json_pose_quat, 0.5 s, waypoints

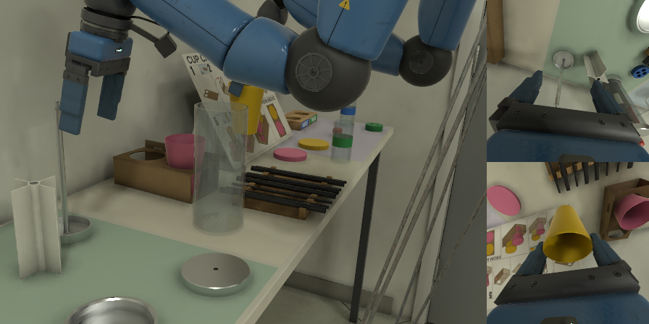R 512 -211 204, 33 -3 -94, 5 100 -1, 83. L 541 238 207, 22 6 -97, -26 97 0, 94. Base. Camera 30 747 362, 43 -85 -30, -89 -46 4
{"right": {"position": [0.512, -0.211, 0.204], "rotation": [0.167, 0.026, 0.986, -0.009], "gripper": 0.083}, "left": {"position": [0.541, 0.238, 0.207], "rotation": [0.114, -0.128, 0.985, 0.017], "gripper": 0.094}, "base": [0.000, 0.000, 0.000]}

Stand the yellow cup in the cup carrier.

{"right": {"position": [0.611, -0.082, 0.249], "rotation": [0.164, -0.101, 0.981, 0.015], "gripper": 0.080}}
